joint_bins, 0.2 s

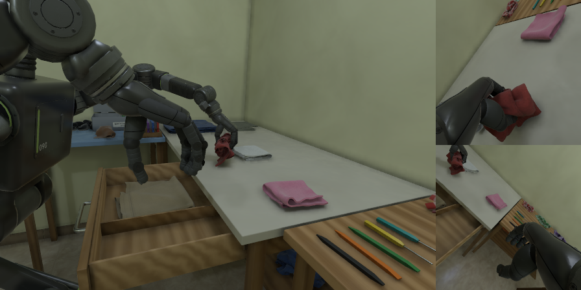R joints 137 86 -100 118 98 -71 11, 440 -340 1002, 8 4 -100, 91 41 9, 53, tips 15 13 125, 21 81 126, 4 81 125, -13 81 121, -27 82 110. L joints 124 44 -122 87 94 -46 27, 627 241 869, -7 2 -100, -96 28 7, 15, tips 15 -27 125, 21 -56 125, 4 -57 125, -13 -51 122, -28 -51 109. Torso joints 174. Base. Camera 474 -700 1139, 13 96 -26, 99 -12 4

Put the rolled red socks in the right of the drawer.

128 128 128 128 128 128 128 140 128 128 128 128 128 128 128 128 128 128 128 128 128 128 128 134 129 133 132 130 122 126 0 128 128 128 128 128 128 128 128 128 128 128 128 128 128 128 128 128 128 128
